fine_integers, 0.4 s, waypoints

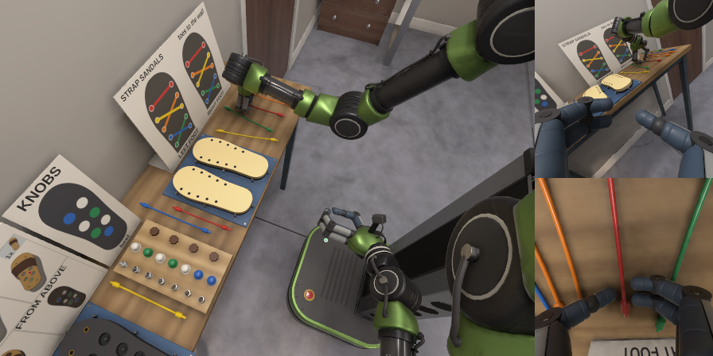R 621 -301 820, 5 -4 -100, 0 100 -4, 17, tips 0 -18 129, 12 16 130, -12 16 131. L 244 42 930, 87 -45 -20, -48 -72 -50, 27, tips 0 22 129, 12 -21 131, -12 -21 131. Base. Camera 303 363 1586, 16 -46 -87, -93 -37 3
62092,-30113,82000,11,30894,-551,1688,0,-1773,12897,1152,1615,13020,-1152,1636,13076,24433,4185,93010,-21004,11644,-19646,2661,0,2245,12939,1151,-2115,13076,-1152,-2136,13059,0,0,0

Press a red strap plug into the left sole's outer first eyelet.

62053,-30138,81765,11,30910,-546,391,0,-1035,12937,1151,889,13065,-1152,891,13085,24459,4173,93018,-21001,11643,-19648,2692,0,2274,12928,1151,-2158,13065,-1151,-2148,13051,-2,-2,-1
